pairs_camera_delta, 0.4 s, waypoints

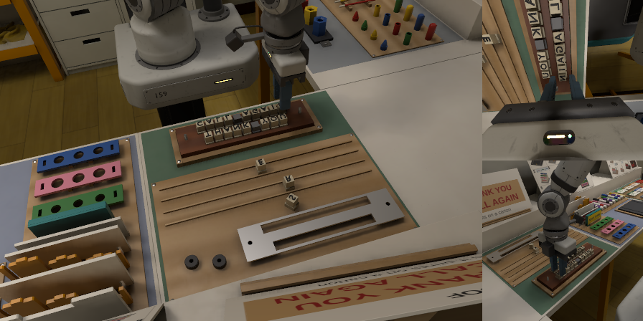R 82 -126 758, 7 66 75, -26 -72 65, 26. Camera 1349, -6 -65 -75

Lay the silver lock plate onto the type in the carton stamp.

position x=+9 y=+27 z=-40 rotation rx=+0.1 ry=+0.0 rz=+0.0 grip=+40
